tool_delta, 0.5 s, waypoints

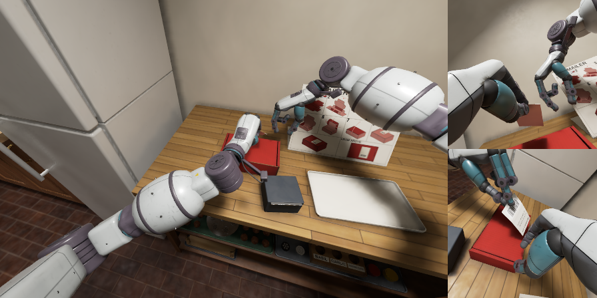R 241 434 554, -2 99 -16, -94 3 33, 17, tips 21 32 153, 23 84 155, 9 55 93. L 121 389 500, 40 56 73, -10 82 -57, 0, tips 22 -48 152, 27 -62 154, 9 -56 79. Base. Head -2 44. Camera 592, 0 70 71, 100 0 0

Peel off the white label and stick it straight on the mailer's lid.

R500500500500500500501t500500500i500500500m500500500 L486518522508511471501t505483494i502516494m500500500 B500500500
